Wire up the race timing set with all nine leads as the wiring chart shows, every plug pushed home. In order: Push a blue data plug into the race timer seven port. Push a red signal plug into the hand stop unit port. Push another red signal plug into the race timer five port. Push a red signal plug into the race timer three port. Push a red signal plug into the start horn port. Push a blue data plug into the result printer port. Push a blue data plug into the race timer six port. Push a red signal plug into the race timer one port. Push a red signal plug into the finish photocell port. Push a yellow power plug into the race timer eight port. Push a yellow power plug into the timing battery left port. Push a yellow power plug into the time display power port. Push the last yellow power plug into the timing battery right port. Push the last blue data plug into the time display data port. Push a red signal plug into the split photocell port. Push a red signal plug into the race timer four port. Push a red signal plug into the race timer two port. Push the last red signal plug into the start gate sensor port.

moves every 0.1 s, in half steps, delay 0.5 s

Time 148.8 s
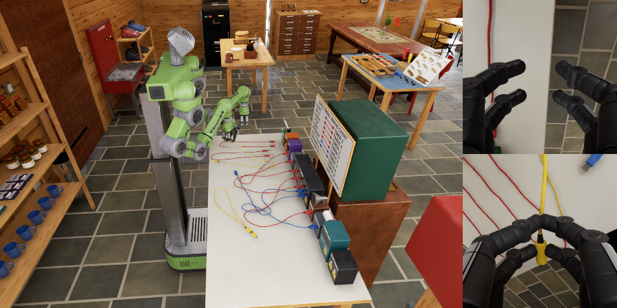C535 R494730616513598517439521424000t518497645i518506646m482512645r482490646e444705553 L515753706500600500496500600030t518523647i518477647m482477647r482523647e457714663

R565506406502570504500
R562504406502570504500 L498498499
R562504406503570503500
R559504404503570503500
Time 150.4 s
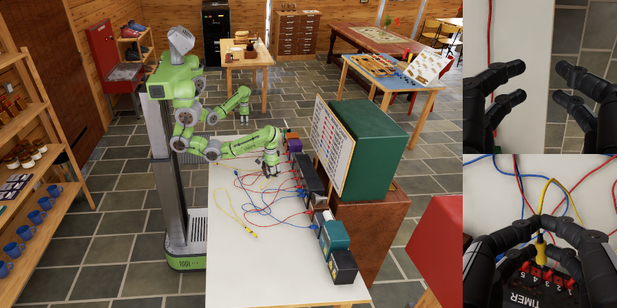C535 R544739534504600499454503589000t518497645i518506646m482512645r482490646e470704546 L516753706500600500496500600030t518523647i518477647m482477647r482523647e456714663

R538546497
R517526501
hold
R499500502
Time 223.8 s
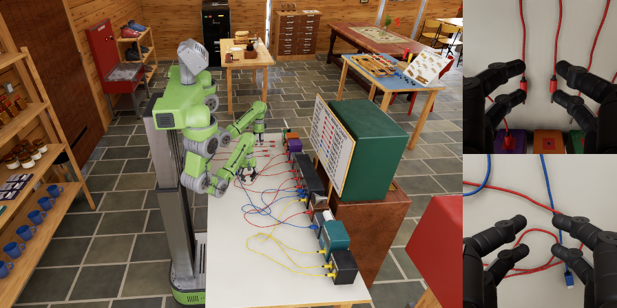C535 R513758561501600497400501490026t518479647i518521646m482520647r482479647e472722501 L536753644500600500496500600030t518523647i518477647m482477647r482523647e478715601

R491526511
hold
R498498499
hold
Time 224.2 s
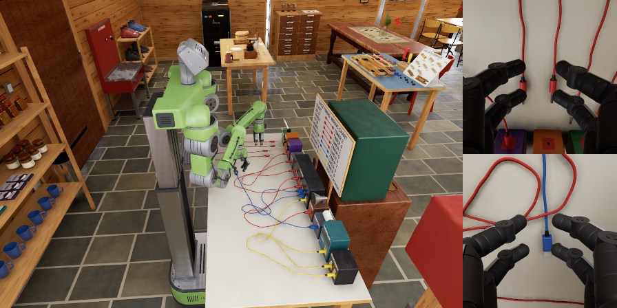C535 R502761584501600497403500475026t518479647i518521646m482520647r482479647e474722516 L536753644500600500496500600030t518523647i518477647m482477647r482523647e478715601

Rt500498500i500502500m500503500r500498500
R497500500
Ri500502500r500498500
Rm500501500
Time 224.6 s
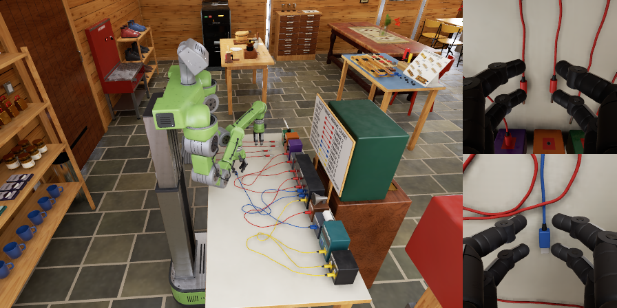C535 R501766586501600498404500473026t518479647i518521646m482520647r482479647e474724518 L536753644500600500496500600030t518523647i518477647m482477647r482523647e478715601

R498500499
hold
hold
hold
hold
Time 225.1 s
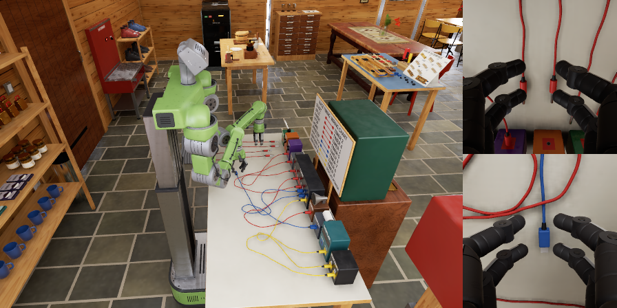C535 R501766587501600498404500473030t518477647i518523647m482523647r482477647e474725518 L536753644500600500496500600030t518523647i518477647m482477647r482523647e478715601

R498498496
R499500494
hold
hold
R498498499
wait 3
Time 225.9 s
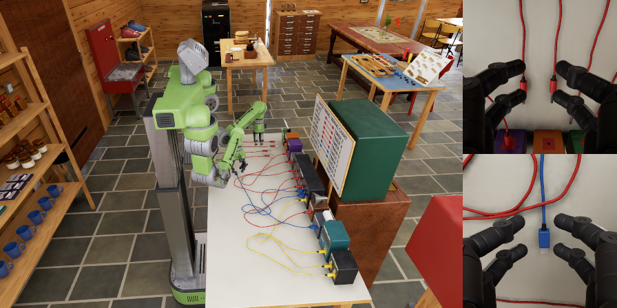C535 R501766586501600498404500473030t518477647i518523647m482523647r482477647e474725518 L536753644500600500496500600030t518523647i518477647m482477647r482523647e478715601

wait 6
R498500499
R496508499
R494516498500498500500
R494518498
R494518498
R496512499
hold
hold
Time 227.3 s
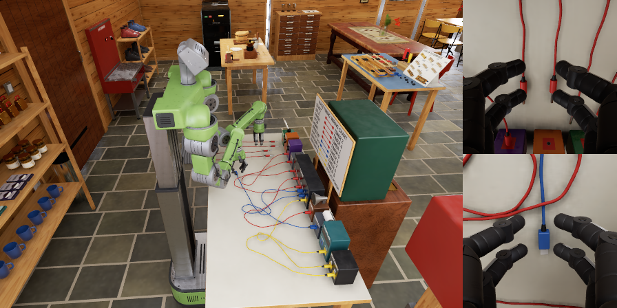C535 R500767586501600498404500473030t518477647i518523647m482523647r482477647e474725518 L536753644500600500496500600030t518523647i518477647m482477647r482523647e478715601

hold
R497506497t500506500i500495500m500495500r500505500
R494516498502500501500
R494522498t500506500i500495500m500495500r500505500
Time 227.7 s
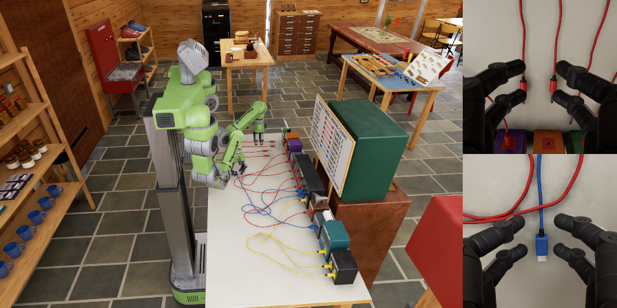C535 R500771586501600498404500472030t518477647i518523647m482523647r482477647e473726517 L536753644500600500496500600030t518523647i518477647m482477647r482523647e478715601

R494520498t500506500i500495500m500495500r500506500
R496512499t500506500i500495500m500495500r500506500
Rt500506500i500495500m500495500r500506500
Rt500506500i500495500m500495500r500506500
Rt500506500i500495500m500499500r500501500
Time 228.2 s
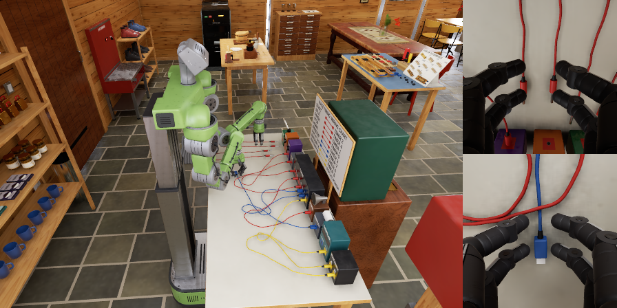C535 R499773586500600498404500472021t518482647i518519647m482519647r482481647e473727517 L536753644500600500496500600030t518523647i518477647m482477647r482523647e478715601

Rt500506500i500495500m500500499r500500499
Rt500506500i500495500
Rt500506499i500495500
Ri500494500
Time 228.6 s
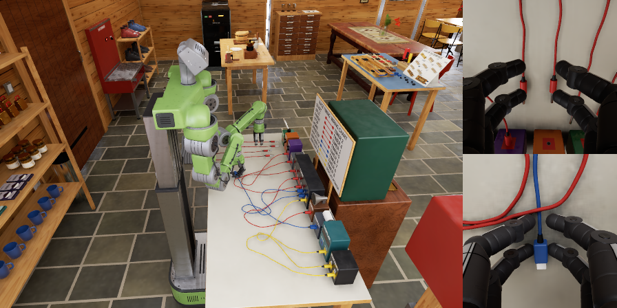C535 R499775587500600499404500472009t518489647i518514647m482515647r482486647e473727516 L536753644500600500496500600030t518523647i518477647m482477647r482523647e478715601

Ri500493499
Ri500492499
Rt500503499i500496498r500501500
Rt500517491i500475486m500478490r500522490
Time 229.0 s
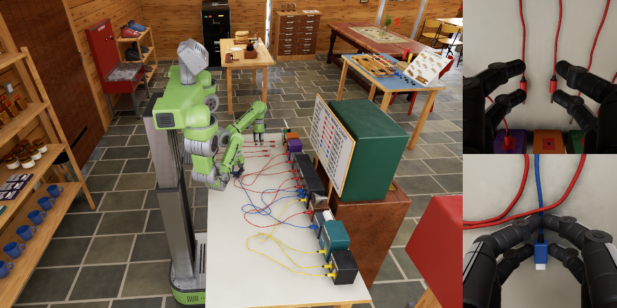C535 R499775587500600499404500472000t518495647i518509647m482516647r482485647e473728516 L536753644500600500496500600030t518523647i518477647m482477647r482523647e478715601

Rt500530480i500458468m500460475r500540474
Rt500538468i500449451m500450460r500549459
Ri500449452r500548460
Rt500537470m500452462
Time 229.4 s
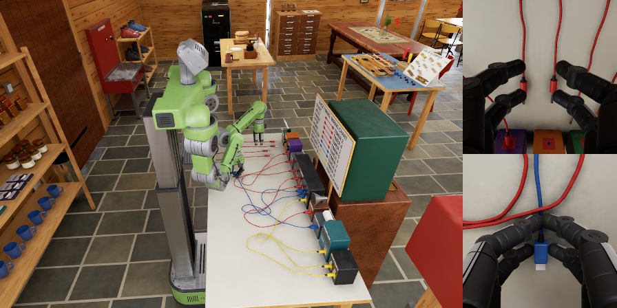C535 R499775586500600498404500472000t518496647i518508648m482516647r482485647e473727516 L536753644500600500496500600030t518523647i518477647m482477647r482523647e478715601

Rr500548461
hold
hold
hold
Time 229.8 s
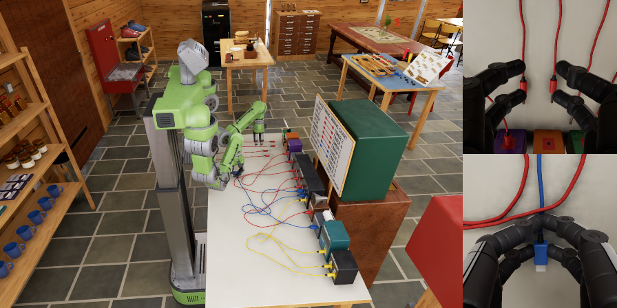C535 R499775586500600498404500472000t518498646i518507647m482513645r482488645e473727516 L537753644500600500496500600030t518523647i518477647m482477647r482523647e478715601

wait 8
R498494499
R497488495500502500500
R482470481500504500500
R466456465500508500500
R449452451500516500500
R438456443500524500500
R436460439498528499500
R442462438498526499500
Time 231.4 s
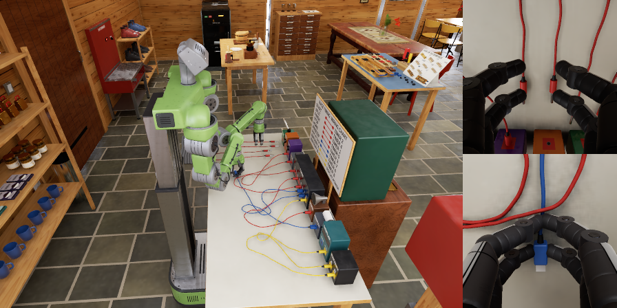C535 R499774586500600499404500473000t518498646i518507647m482513645r482488645e473727516 L536753644500600500496500600030t518523647i518477647m482477647r482523647e478715601

R451468446499518502500
R461474456499510502500
R477484474
R492494488
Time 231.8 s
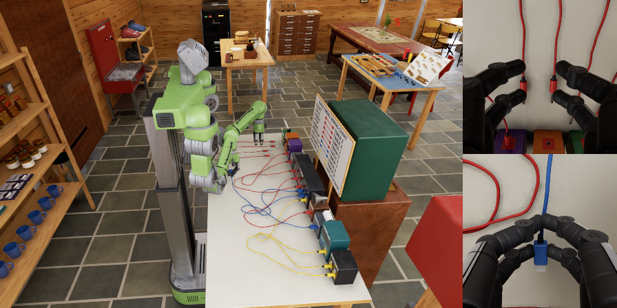C535 R490765578500600499401500483000t518498646i518507647m482513645r482488645e469727508 L536753644500600500496500600030t518523647i518477647m482477647r482523647e478715601

hold
hold
R498500499
hold
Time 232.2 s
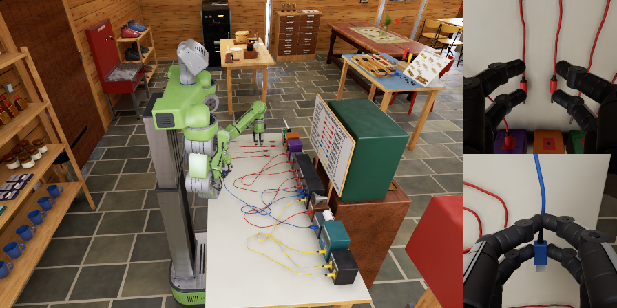C535 R479758566500600499400500497000t518498646i518507647m482513645r482488645e464722496 L536753644500600500496500600030t518523647i518477647m482477647r482523647e478715601

R513494497500502500500
R539482496
R572470481500508500500
R598460458500516500500
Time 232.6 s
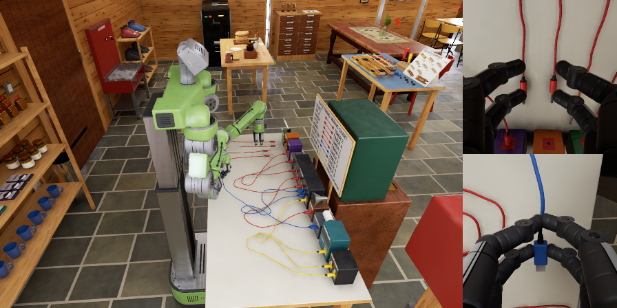C535 R479757565500600499400500497000t518498646i518507647m482513645r482488645e464722496 L536753644500600500496500600030t518523647i518477647m482477647r482523647e478715601

R612456441501524498500
R618460433500530497500
R617468425498536499500
R613474417498540499500
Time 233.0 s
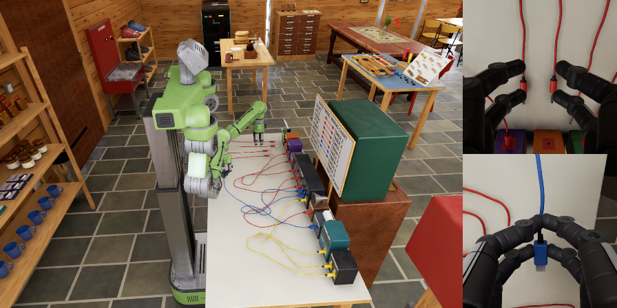C535 R484755565500600499400500498000t518498646i518507647m482513645r482488645e465719496 L536753644500600500496500600030t518523647i518477647m482477647r482523647e478715601

R605482408500542497500
R597488398500544497500
R591492391498548499500
R587494385498550499500
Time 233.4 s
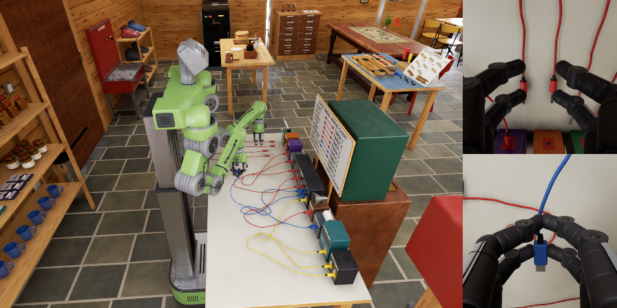C535 R504748555499600499401499514000t518498646i518507647m482513645r482488645e467713494 L536753644500600500496500600030t518523647i518477647m482477647r482523647e478715601

R584494383497550497500
R582494382497552497500
R579496379497552497500
R578496378500550497500t501536471
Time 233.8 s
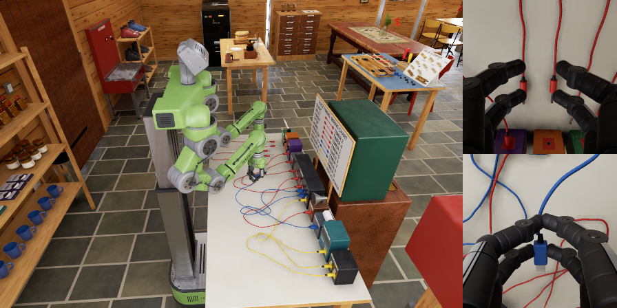C535 R529744534499600500411499546000t518499646i518507647m482513645r482488645e471708493 L536753644500600500496500600030t518523647i518477647m482477647r482523647e478715601

R569498376500548497500
R560502371498548499500
R540514368497546497500
R514528365497542497500
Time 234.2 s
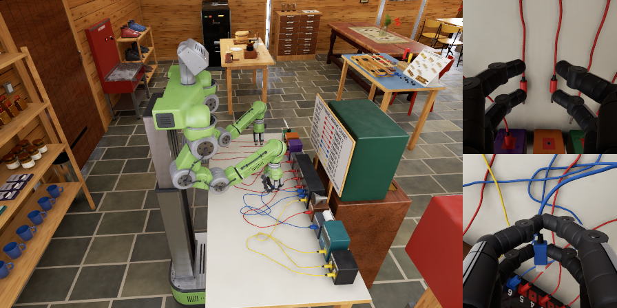C535 R545743513498600500430499571000t518499646i518507647m482513645r482488645e476707492 L536753644500600500496500600030t518523647i518477647m482477647r482523647e478715601

R497546369498538499500
R498566378498534499500
R517576403498528499500
R543576434496520499500
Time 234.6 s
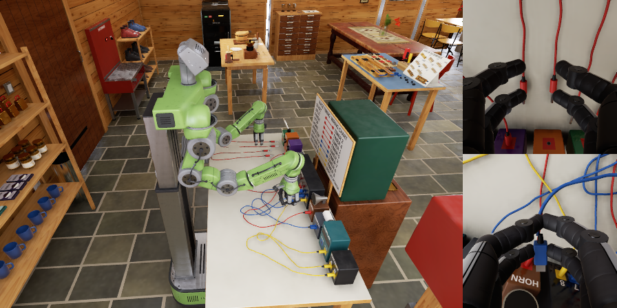C535 R560743484498600501463499593000t518499646i518507647m482513645r482488645e490708486 L537753644500600500496500600030t518523647i518477647m482477647r482523647e478715601

R556564463497512497500
R548548485498506499500
R530528498
R510512503
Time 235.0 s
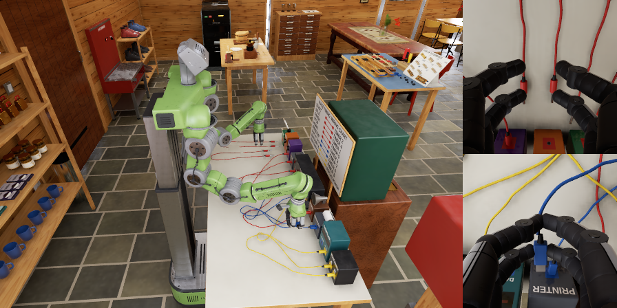C535 R561752461499600501485499599000t518499646i518507647m482513645r482488645e492714480 L536753644500600500496500600030t518523647i518477647m482477647r482523647e477715601

hold
R497498500
hold
hold
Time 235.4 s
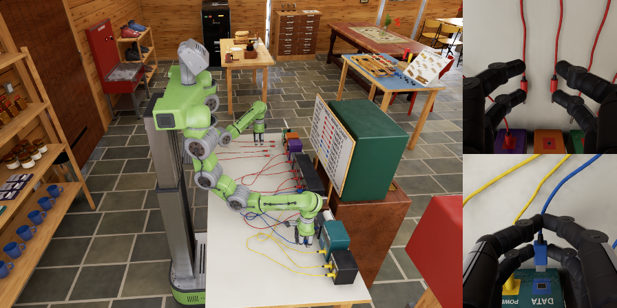C535 R570766451498600501495499600000t518499646i518507647m482513645r482488645e500719475 L537753644500600500496500600030t518523647i518477647m482477647r482523647e478715601

hold
R499500502
hold
hold
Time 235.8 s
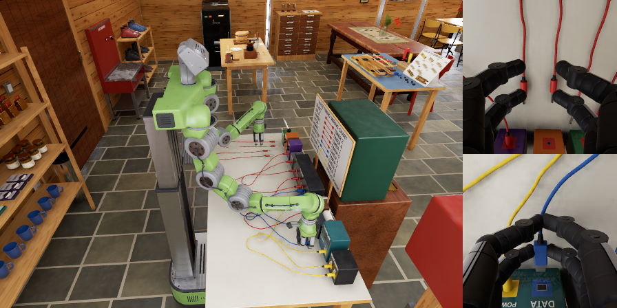C535 R572767451499600500496500600000t518499646i518507647m482513645r482488645e501719475 L536753644500600500496500600030t518523647i518477647m482477647r482523647e477715601

hold
R520500501499498502500
R540502501500496503500
R541500500500496503500
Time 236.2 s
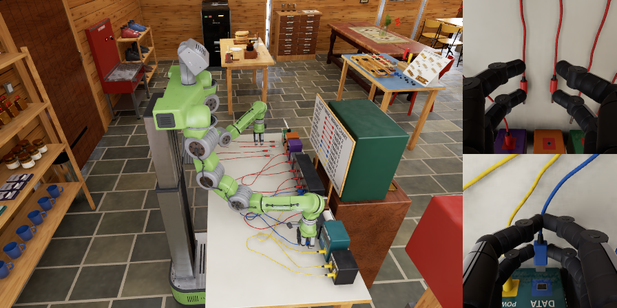C535 R572767451499600500495500600000t518499646i518507647m482513645r482488645e501719475 L537753644500600500496500600030t518523647i518477647m482477647r482523647e477715601

R528500500
R516498500
R509496502
R506496502
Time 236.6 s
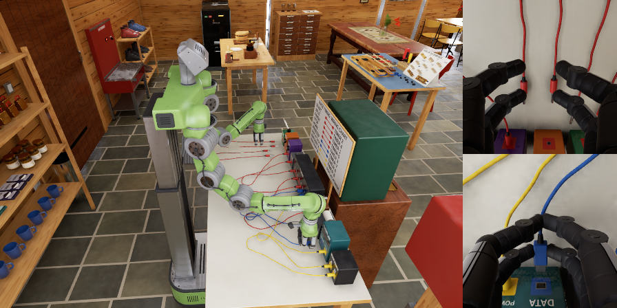C535 R575768451498600500495500600000t518499646i518507647m482513645r482488645e502719475 L536753644500600500496500600030t518523647i518477647m482477647r482523647e477715601

R504496501
R503496500
hold
hold
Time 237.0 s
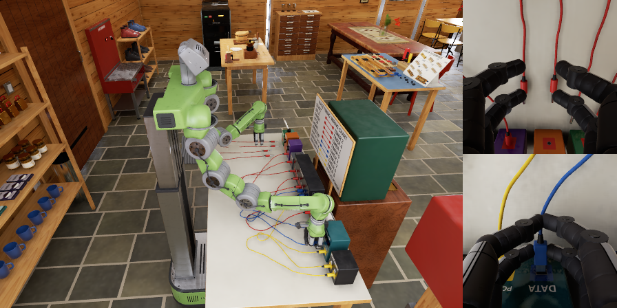C535 R581768451497600500493500600000t518499646i518507647m482513645r482488645e509715474 L537753644500600500496500600030t518523647i518477647m482477647r482523647e477715601

hold
R510496500
R520494501
R523492500
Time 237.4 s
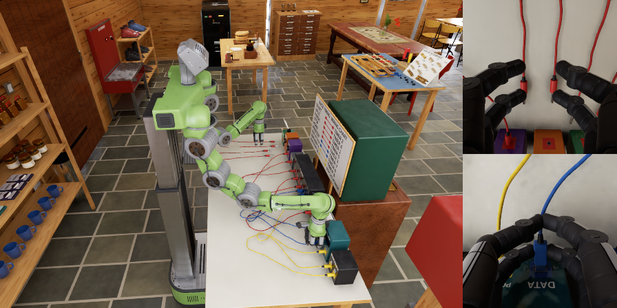C535 R582768451497600500493500600000t518499646i518507647m482513645r482488645e510715474 L536753644500600500496500600030t518523647i518477647m482477647r482523647e477715601

R521492499
R520494501
R518492499
R518492499
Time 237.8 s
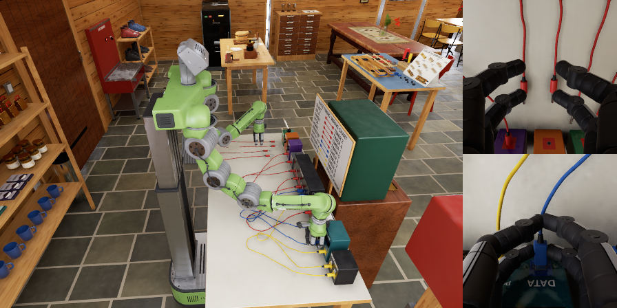C535 R583768451497600500493500600000t518499646i518507647m482513645r482488645e511714474 L536753644500600500496500600030t518523647i518477647m482477647r482523647e477715601

hold
hold
R506494499
R494496498
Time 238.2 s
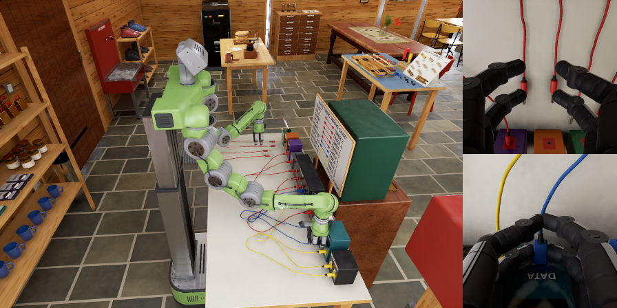C535 R584767451497600500494499600000t519499646i518507647m482513645r482488645e514712473 L536753644500600500496500600030t518523647i518477647m482477647r482523647e478715601

R493498499
hold
hold
hold
R499498502t500535472i500450454m500453463r500547462 L511512512
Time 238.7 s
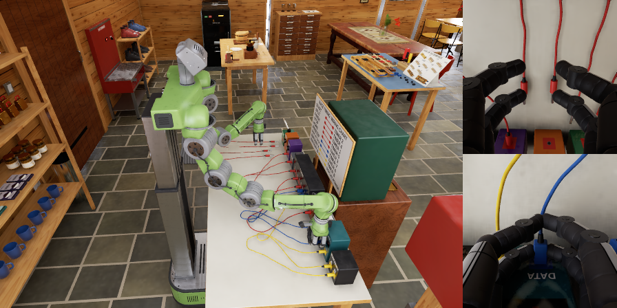C535 R584767451497600500494500600000t519499646i518507647m482513645r482488645e513713473 L536753644500600500496500600030t518523647i518477647m482477647r482523647e478715601

R500498500t500524482i500460469m500463475r500537475 L524530524500500503500e528502520
Rt500499496i500489491m500487494r500512494 L531544532499500507500
Rt500481501i500512499m500507501r500492501 L530550529500500510500
R497496500t500478501i500518500m500511501r500489501 L522544523499500507500
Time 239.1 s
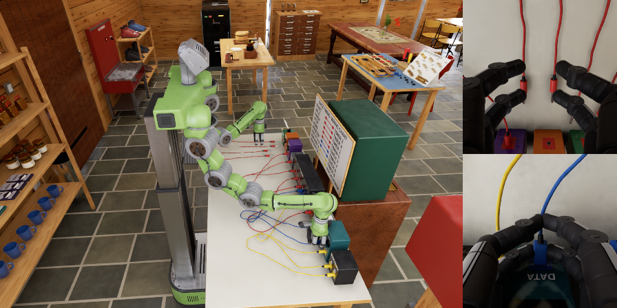C535 R584767451497600500493500600000t519499646i518507647m482513645r482488645e512714473 L537753644500600500496500600030t518523647i518477647m482477647r482523647e478715601

R498494499t500483502i500521502m500512501r500488501 L510534513500500503500
R498492499i500511501m500508501r500492501 L502518504
R496486499t500499500i500502500m500502500r500498500
R487472497m500499500 L498498499
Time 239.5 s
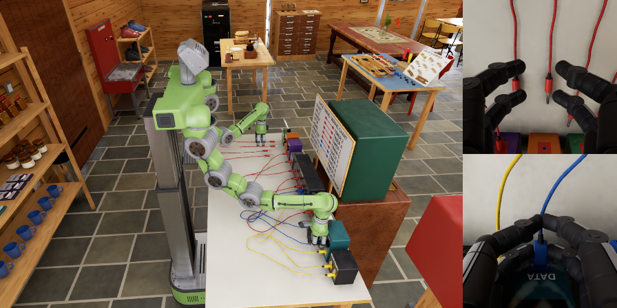C535 R584767451497600500493500600000t518497645i518507647m482513646r482488646e512713473 L541759648497600500496500600030t518523647i518477647m482477647r482523647e482715604

R474458494
R443454482
R411460470500502500500
R390474461500502497500 L497498500
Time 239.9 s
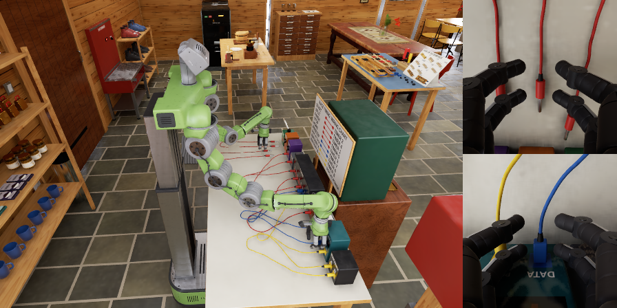C535 R584766451497600500493500600033t518477647i518525647m482524647r482476647e512713473 L544766651493600499496501600030t518523647i518477647m482477647r482523647e486717607

R386484457500502497500
R395492459501502498500
R409494463
R429496474
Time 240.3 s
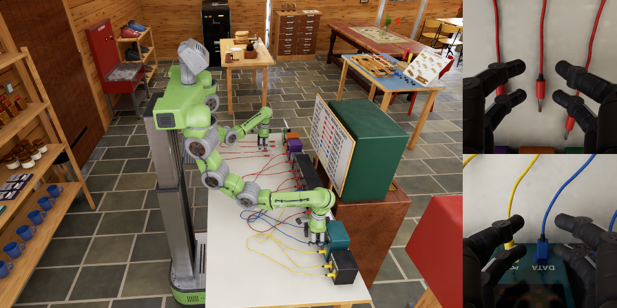C535 R578759450498600500493500600031t518477647i518523646m482524647r482476647e508713473 L544766651493600499496500600030t518523647i518477647m482477647r482523647e486717607

R446498485499502502500
R469500493
hold
hold
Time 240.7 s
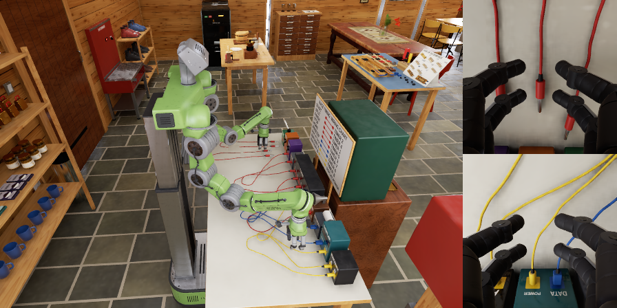C535 R554755441501600500495500600031t518477647i518523646m482523647r482476647e487717475 L544766651493600499496500600030t518523647i518477647m482477647r482523647e486717607

R498500499
hold
hold
hold
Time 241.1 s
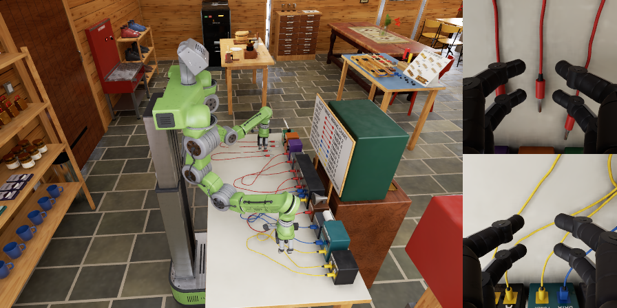C535 R545754438501600500496500600031t518477647i518523646m482523647r482476647e483717476 L544766651493600499496500600030t518523647i518477647m482477647r482523647e486717607

R496498499
hold
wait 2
L504520501t500494500i500505500m500505500r500495500
L509540502502500501500
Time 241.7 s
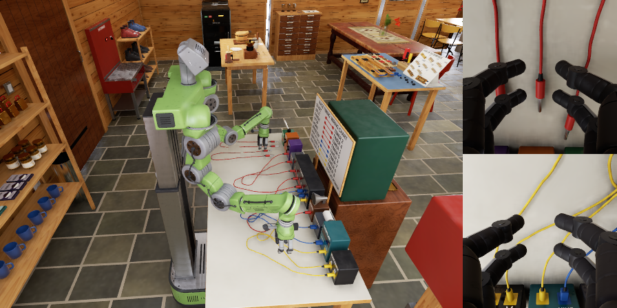C535 R545754438500600500496500600031t518477647i518523646m482523647r482476647e483717476 L544766651493600499496500600030t518523647i518477647m482477647r482523647e486717607

L507544501t500494500i500505500m500505500r500495500
L503534500t500494500i500506500m500506500r500494500
L498524499t500495500i500505500m500506500r500495500
L497514500t500494500i500506500m500506500r500494500
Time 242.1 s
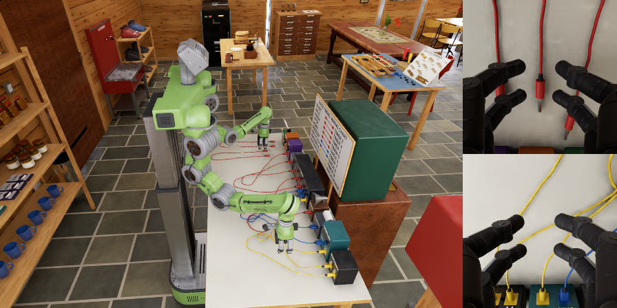C535 R545754438500600500496500600031t518477647i518523646m482523647r482476647e483717476 L544767651493600499496500600030t518523647i518477647m482477647r482523647e486717607

L496512499t500494500i500506500m500505500r500495500
Lt500495500i500506500m500505500r500495500
Lt500494500i500506500m500505500r500499500
Lt500495500i500506500m500501500
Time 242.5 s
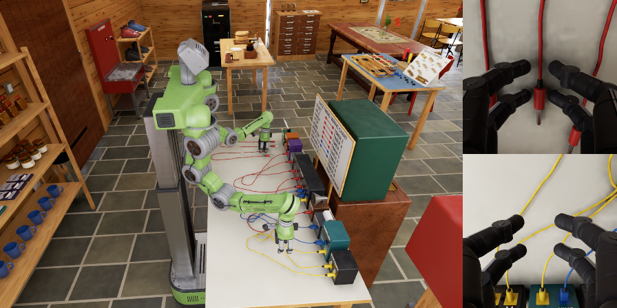C535 R545754438500600500496500600031t518477647i518523646m482523647r482476647e483717476 L546775651493600500496500600015t518515647i518484647m482484647r482516647e487719607

Lt500496498i500506497m500506497r500493497
Lt500485492i500522488m500524489r500476489
Lt500474482i500537473m500540475r500460475
Lt500467476i500544462m500547465r500452464
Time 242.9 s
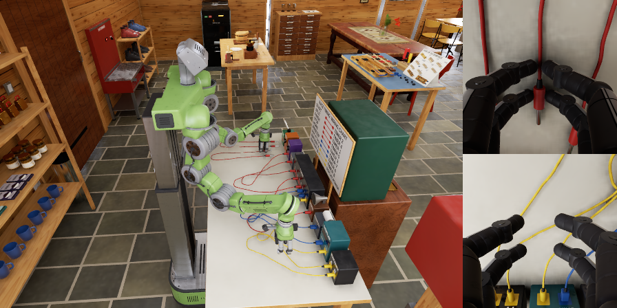C535 R545754437500600500496500600031t518477647i518523646m482523647r482476647e483717476 L546775651494600500496499600002t518508647i518490647m482486647r482513647e487720607

hold
Li500544463r500454465
hold
hold
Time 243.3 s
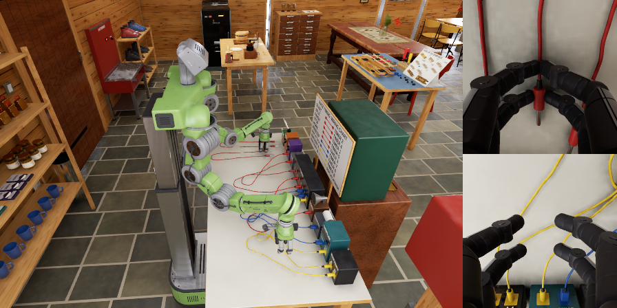C535 R545754438500600500496500600031t518477647i518523646m482523647r482476647e483717476 L546775652494600500496499600000t518505646i518494646m482488646r482512646e487720607

hold
Re495480503 L496500499e500504500
L497488497
L503456500
R497500500 L514430498
L551440497498500496500
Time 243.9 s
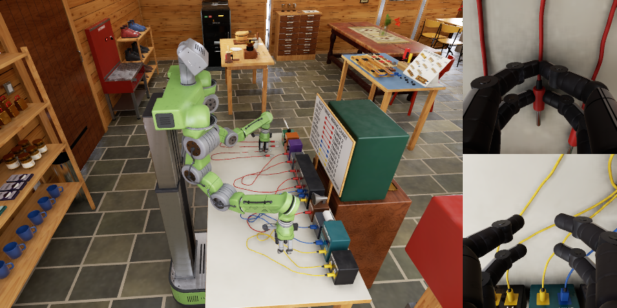C535 R545754438500600500496500600031t518477647i518523646m482523647r482476647e483717476 L546775652494600500496499600000t518504646i518495646m482488645r482510645e487720607

L581472496498500493500
L581504498
L560522499
L530520501
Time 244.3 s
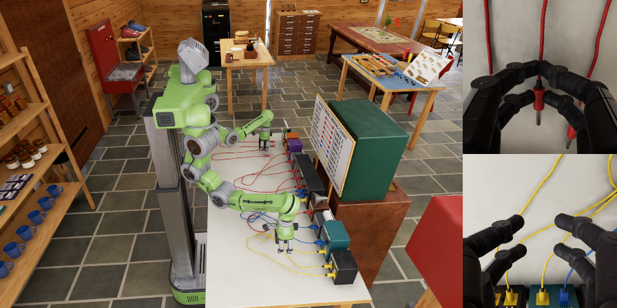C535 R545754438500600500496500600031t518477647i518523646m482523647r482476647e482715476 L546770652493600500496499600000t518504646i518495646m482488645r482510645e488719607

hold
hold
hold
hold
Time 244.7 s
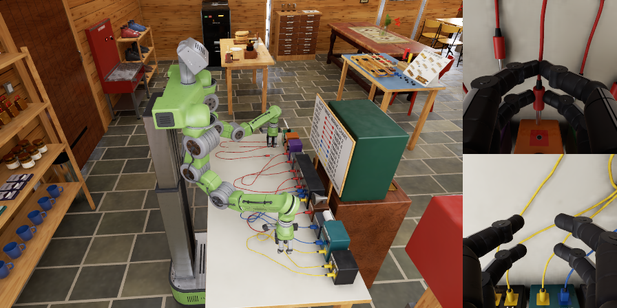C535 R545754438500600500496500600031t518477647i518523646m482523647r482476647e482715476 L561766651495600499496501600000t518504646i518495646m482488645r482510645e497713611

hold
L500500500
L499500502
L499500502
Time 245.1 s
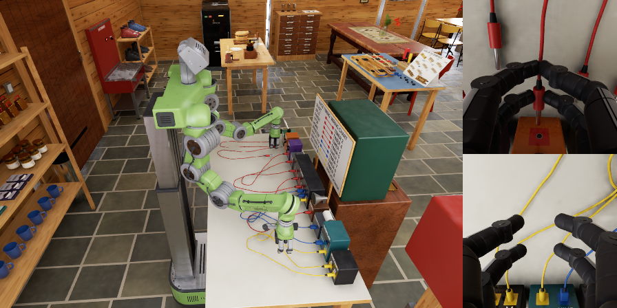C535 R545754438500600500496500600031t518477647i518523646m482523647r482476647e482715477 L563768651496600499496501600000t518504646i518495646m482488645r482510645e500712612

hold
L498498499
hold
L506496499
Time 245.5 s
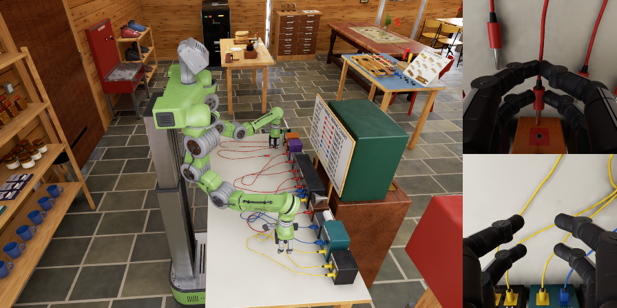C535 R545754438500600500496500600031t518477647i518523646m482523647r482476647e482715477 L564768651496600499496501600000t518504646i518495646m482488645r482510645e500712612

L520494501501500498500
L526492500
L518496499501502498500
L512496502
L510498500
